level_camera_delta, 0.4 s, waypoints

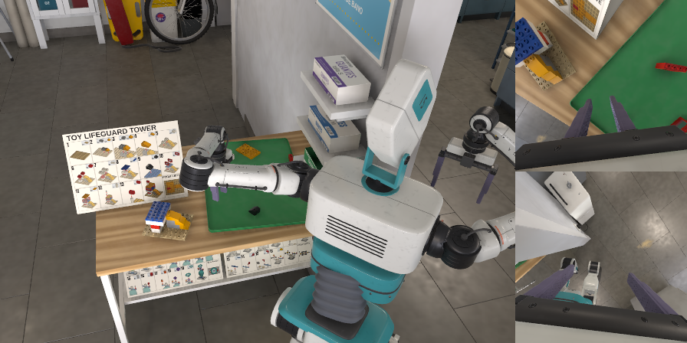R 635 943 1068, 0 100 0, 84 0 -54, 128. L -118 1148 1265, 3 100 -3, 49 1 87, 42. Base. Camera 1246, 1 64 77, 100 -2 0

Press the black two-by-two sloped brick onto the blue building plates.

R500500500500500500500 L631546500503525503500 B500500500
